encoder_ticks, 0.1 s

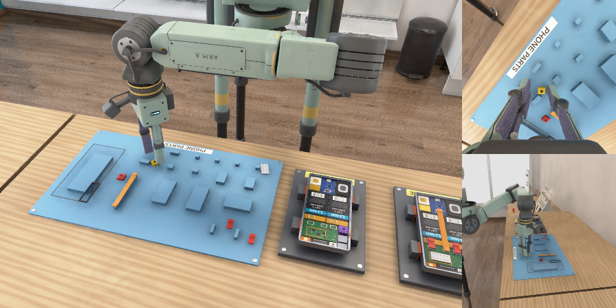R joints -42 109 75 128 66 90 -40, 540 -158 898, 0 0 -100, 75 66 0, 32. Torso joints 587. Camera 1108 159 1433, -73 -20 -66, -26 97 0
1570,3284,2897,3505,2797,3073,1595,32,587

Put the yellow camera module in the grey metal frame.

1570,3276,2910,3513,2811,3065,1604,32,587
